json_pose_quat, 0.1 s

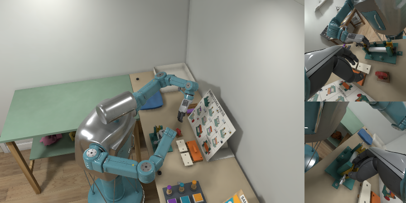R 358 159 82, -1 3 -100, -58 81 3, 16, tips 15 29 124, 24 60 125, 7 60 125. L 435 322 193, 0 0 -100, 4 100 0, 41, tips 15 -19 124, 24 -75 125, 6 -75 125. Base. Camera 789 -906 1423, -32 69 -65, 92 40 -3
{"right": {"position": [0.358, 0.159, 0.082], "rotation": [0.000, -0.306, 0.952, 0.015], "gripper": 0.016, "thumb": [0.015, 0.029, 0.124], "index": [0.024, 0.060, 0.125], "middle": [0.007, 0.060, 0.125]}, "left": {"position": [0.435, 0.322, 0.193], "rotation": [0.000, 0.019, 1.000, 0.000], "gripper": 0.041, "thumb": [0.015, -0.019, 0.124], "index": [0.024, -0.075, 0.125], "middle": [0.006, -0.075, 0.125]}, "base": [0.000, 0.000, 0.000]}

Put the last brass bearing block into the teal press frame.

{"right": {"gripper": 0.002, "thumb": [0.015, 0.033, 0.124], "index": [0.024, 0.061, 0.125], "middle": [0.006, 0.060, 0.125]}, "left": {"position": [0.435, 0.328, 0.193], "rotation": [0.000, 0.015, 1.000, 0.000], "gripper": 0.040, "thumb": [0.015, -0.020, 0.124], "index": [0.024, -0.074, 0.125], "middle": [0.006, -0.074, 0.125]}}
